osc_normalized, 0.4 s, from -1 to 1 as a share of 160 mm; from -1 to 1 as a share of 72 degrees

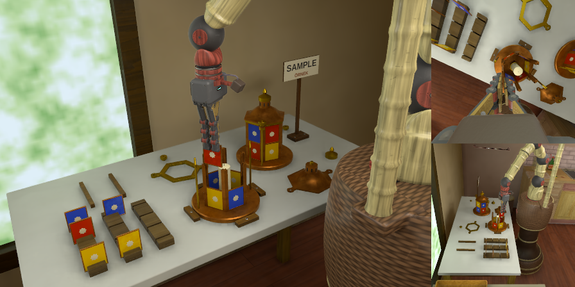R 405 290 999, 0 0 -100, 48 -87 0, 3. Base. Camera -402 743 1444, 78 -45 -43, -52 -86 -5

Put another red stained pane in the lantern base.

[0.000, -0.003, -0.052, 0.000, 0.000, 0.000, 1.00, 0.000, 0.000, 0.000]
